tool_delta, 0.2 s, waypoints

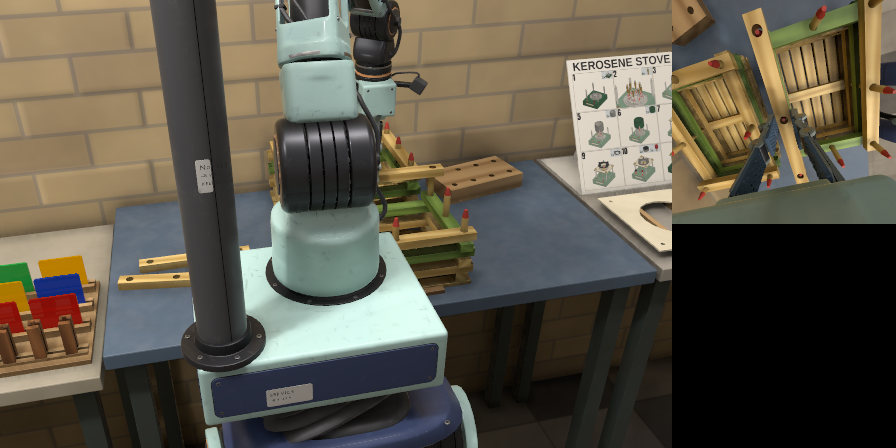R 59 562 1149, -1 100 2, 22 2 -98, 24. Base. Camera 726, 0 51 86, 100 1 0

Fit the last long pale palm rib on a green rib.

R500500521501501499476 B500500500
